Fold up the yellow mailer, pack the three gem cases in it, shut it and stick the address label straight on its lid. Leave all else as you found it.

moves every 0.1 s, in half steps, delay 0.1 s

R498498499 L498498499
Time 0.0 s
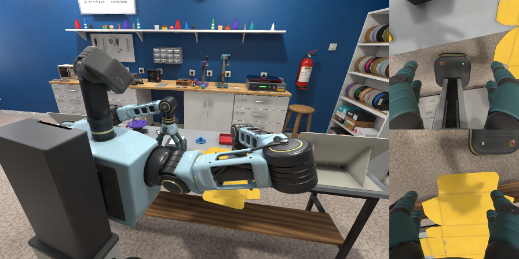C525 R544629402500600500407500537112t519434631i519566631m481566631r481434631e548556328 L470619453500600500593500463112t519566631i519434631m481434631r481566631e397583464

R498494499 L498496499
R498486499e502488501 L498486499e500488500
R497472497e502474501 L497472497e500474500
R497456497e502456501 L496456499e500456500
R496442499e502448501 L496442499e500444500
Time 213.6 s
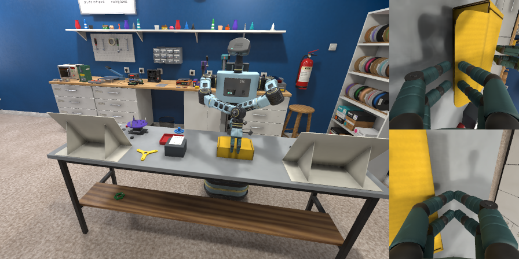C525 R561641483494595468484467407000t519494631i519506631m481507631r481494631e520581562 L571648539487556419490417444011t518514631i519487631m481488630r481513631e627577543

Rt500513493i500480489m500481490r500519489 L497528485475502506500t500493497i500508497m500508497r500491497
L497514487485500503500t500490496i500511496m500511496r500488496
Rt500512494 L499504492492500501500i500511496m500510496r500489496
Rr500518490 L501496493t500492497i500508497m500508497r500491496
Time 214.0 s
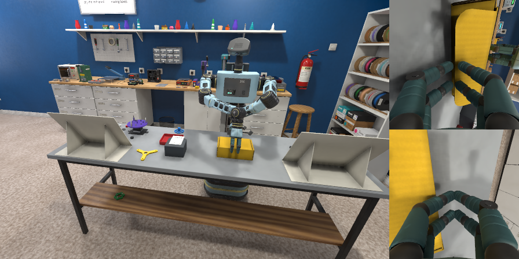C525 R561641483494595468484467407000t519495630i519506631m481506630r481495630e520581562 L571651537485544411493410457000t518510629i519495628m481494628r481508629e624581545

Rt500513494i500479489m500481490r500519490 Lt500494498i500507497m500508497r500490496
Lt500493497i500508496m500509496r500489495
Lt500492497i500509495m500511495r500488494
Lt500500502i500498503m500499502r500501502
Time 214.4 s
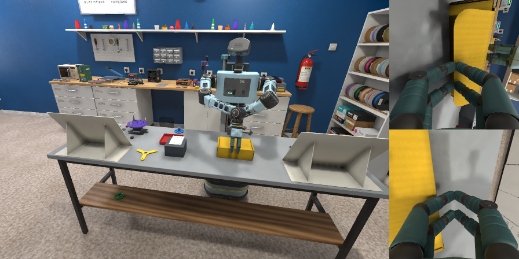C525 R561641483494595468484468407000t519495630i519506631m481506631r481496631e520581562 L571651536484542411493409458000t518507629i519496628m481495628r481506628e624581545

hold
Li500499503m500500502r500500502
Rt500512494i500479489 Lt500497501i500502501m500502501r500497501
Lm500503501
R503500500 L501490496t500496498i500507497m500507497r500493497
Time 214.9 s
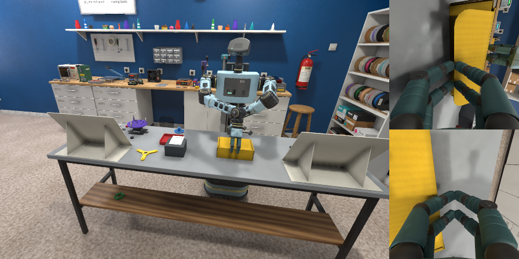C525 R561641483494595468484468407000t519496630i519506631m481506631r481496631e520581562 L571651537485542411493409458000t518507631i519493631m481493631r481507631e624581545

R507500498 L502470494500498500500t500490495i500516492m500515492r500485492
R507500498498498499500 L502450491t500487493i500521489m500520489r500480489
L502436488t500491496i500516493m500515493r500486493
L500430484496498502500t500495498i500509496m500508496r500492496
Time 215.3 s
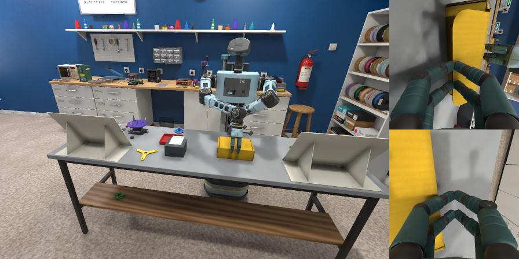C525 R561641482494595468484467407000t519496630i519506631m481506631r481496630e521581562 L571646536485543411493410458000t518505630i519495631m481495631r481505630e625577544

R503502503500500500500 L498434478494500501500
L495446471492500501500r500492497
L494466462492500501500
L494486457489500501500
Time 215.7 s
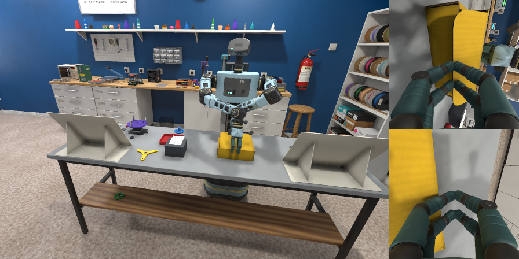C525 R561641482495595468484467407000t519496630i519506631m481507631r481496630e521581562 L570636533485540410493409460000t519504630i519495631m481494631r481506631e628571542

L494502454489500501500
L494510454490500502500e497496500
L494512454t500495498i500511495m500510496r500491496
R502502504493500502500e487496503 L494510462t500494497i500513494m500512495r500490495
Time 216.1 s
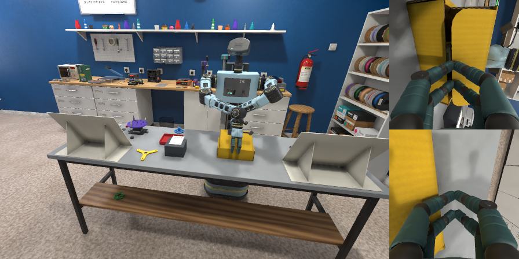C525 R561641482495595468484468407000t518496630i519506631m481507631r481496630e521581562 L569636526484535408494406465000t518505630i519494631m481494631r481505631e627571542

R503500505479500504500 L497506475t500493497i500514494m500513494r500489495
R502498507467500506500 Lt500492497i500515493m500514493r500488494
R502496510461500507500 L501502496t500492496i500516492m500515492r500487493
R502498510458500507500 L501502498t500491496i500517491m500517492r500485493
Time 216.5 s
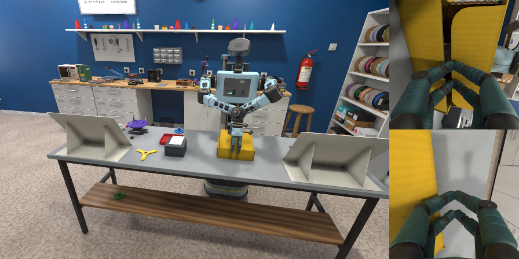C525 R561640482493590458485457411000t519496630i519506631m481506631r481496631e515580563 L569638523484535407494406466000t518505630i519494632m481494631r481505630e628570542

R502500510458500507500 L501502498t500490495i500519490m500518491r500484492
R504502508467498506500 L500502500i500520489m500519490r500483491
R504506508 Lt500489494i500521488m500520489r500482490
hold
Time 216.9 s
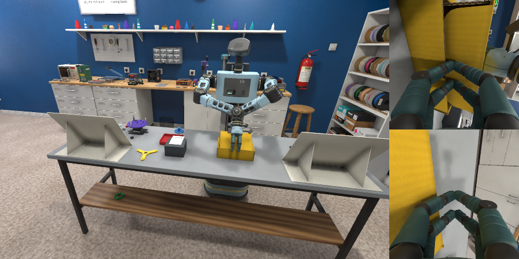C525 R562638482490580441487440421000t519496630i519506632m481507631r481496631e510581564 L569638523484534407494406466000t518504630i519494631m481494631r481504630e627571542

R503510505494500501500
Lt500489495
Li500520489
R502510504496500502500
hold
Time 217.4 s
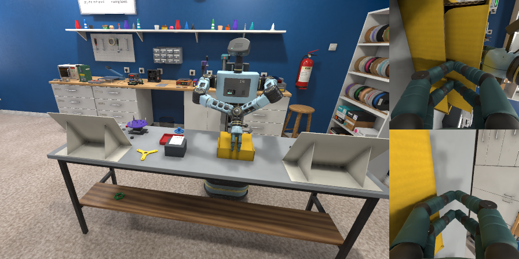C525 R562638482490579439487439422000t519496630i519507632m481507631r481496631e509581564 L569638523484534407494406466000t518505630i519494631m481494631r481504630e627571542

R503508500492500504500 L502500504
R505508497489498504500 L508500512r500483491
L545496521t500496497i500512493m500511493r500491494
R504504498 L586490520t500509500i500496498m500495498r500506499
R507476508506500499500 L619480508t500516501i500484500m500484500r500517501
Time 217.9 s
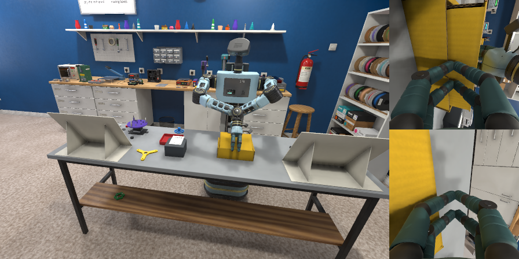C525 R562638482490577437488436424000t519496631i519506632m481507631r481496631e510582564 L572638525484534407494406466000t518506630i519494631m481494631r481505630e631570542

R507448526518502497500 L630472494t500516501i500483500m500483501r500517501
R511432553527502496500e484460497 L630466479e616446496
R513440580527500496500e476464501 L629464470e646456510
R516450595522500498500e473470504 L627462463i500497500e675466528
